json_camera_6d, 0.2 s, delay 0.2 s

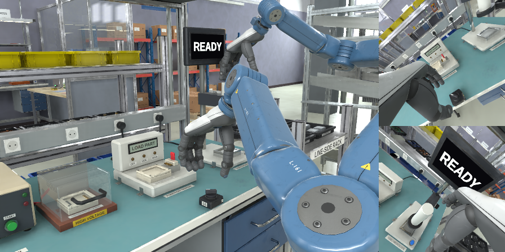R 203 -203 1291, 3 98 22, -76 -12 64, 136, tips 21 -15 175, 30 148 177, 6 149 178, -18 150 173, -40 147 146. L 63 118 906, 1 98 22, 73 14 -67, 71, tips 22 -21 176, 30 -113 178, 6 -114 178, -18 -115 173, -39 -118 155. Camera 1340, -2 -98 -22
{"right": {"position": [0.203, -0.203, 1.291], "rotation": [-0.652, 0.183, -0.736, -0.758, -0.125, 0.641], "gripper": 0.136, "thumb": [0.021, -0.015, 0.175], "index": [0.030, 0.148, 0.177], "middle": [0.006, 0.149, 0.178], "ring": [-0.018, 0.150, 0.173], "little": [-0.040, 0.147, 0.146]}, "left": {"position": [0.063, 0.118, 0.906], "rotation": [0.688, -0.168, 0.706, 0.726, 0.141, -0.673], "gripper": 0.071, "thumb": [0.022, -0.021, 0.176], "index": [0.030, -0.113, 0.178], "middle": [0.006, -0.114, 0.178], "ring": [-0.018, -0.115, 0.173], "little": [-0.039, -0.118, 0.155]}}

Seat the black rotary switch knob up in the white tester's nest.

{"right": {"position": [0.203, -0.203, 1.290], "rotation": [-0.652, 0.182, -0.736, -0.758, -0.125, 0.640], "gripper": 0.136, "thumb": [0.021, -0.015, 0.175], "index": [0.030, 0.148, 0.177], "middle": [0.006, 0.149, 0.178], "ring": [-0.018, 0.150, 0.173], "little": [-0.040, 0.147, 0.146]}, "left": {"position": [0.063, 0.159, 0.932], "rotation": [0.694, -0.172, 0.699, 0.720, 0.153, -0.677], "gripper": 0.073, "thumb": [0.022, -0.019, 0.176], "index": [0.030, -0.114, 0.178], "middle": [0.006, -0.114, 0.178], "ring": [-0.018, -0.115, 0.173], "little": [-0.039, -0.118, 0.155]}}
